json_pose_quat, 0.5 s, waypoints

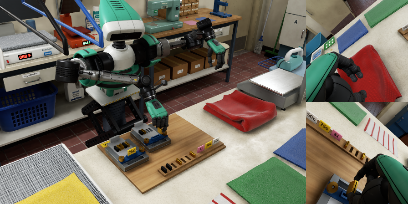R 546 -140 101, 1 1 -100, 100 -9 1, 14, tips 15 27 124, 16 66 125, 7 45 63, -10 42 56, -22 42 51. L 482 304 264, 1 0 -100, -100 0 -1, 24, tips 15 -28 124, 24 -66 125, 7 -66 125, -10 -40 66, -22 -39 60. Base. Camera 1347 -924 870, -64 59 -49, 67 74 2
{"right": {"position": [0.546, -0.140, 0.101], "rotation": [0.001, -0.739, -0.673, -0.005], "gripper": 0.014, "thumb": [0.015, 0.027, 0.124], "index": [0.016, 0.066, 0.125], "middle": [0.007, 0.045, 0.063], "ring": [-0.010, 0.042, 0.056], "little": [-0.022, 0.042, 0.051]}, "left": {"position": [0.482, 0.304, 0.264], "rotation": [0.004, -0.707, 0.707, -0.003], "gripper": 0.024, "thumb": [0.015, -0.028, 0.124], "index": [0.024, -0.066, 0.125], "middle": [0.007, -0.066, 0.125], "ring": [-0.010, -0.040, 0.066], "little": [-0.022, -0.039, 0.060]}, "base": [0.000, 0.000, 0.000]}

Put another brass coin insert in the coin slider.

{"right": {"position": [0.459, -0.148, 0.082], "rotation": [0.004, -0.739, -0.673, 0.000], "gripper": 0.000, "thumb": [0.016, 0.041, 0.120], "index": [0.017, 0.053, 0.121], "ring": [-0.011, 0.042, 0.056], "little": [-0.021, 0.041, 0.051]}, "left": {"thumb": [0.015, -0.027, 0.124], "index": [0.024, -0.067, 0.125], "little": [-0.021, -0.039, 0.060]}}
